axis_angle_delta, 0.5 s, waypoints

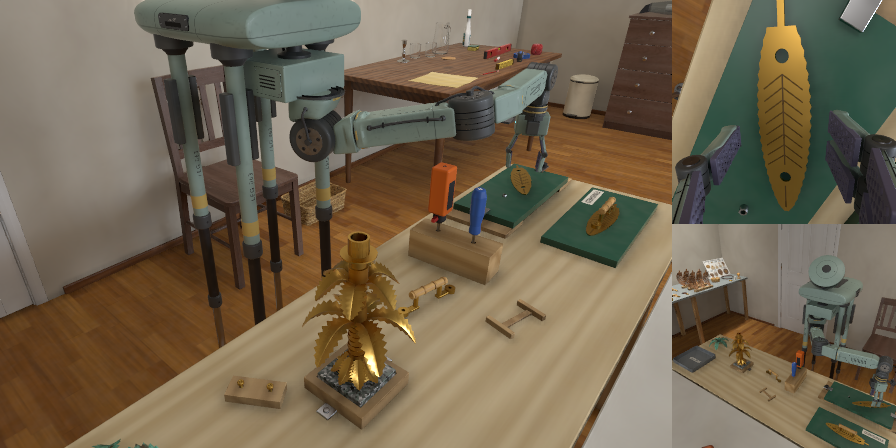R 549 519 847, 0 0 -100, 89 45 0, 70. Base. Camera 1016 -814 1367, -59 65 -48, 75 67 -1

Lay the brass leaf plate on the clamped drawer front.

position: 0.0 0.0 0.0; rotation: 0.01 0.02 1.00 1.6
base: 0.0 0.0 0.0
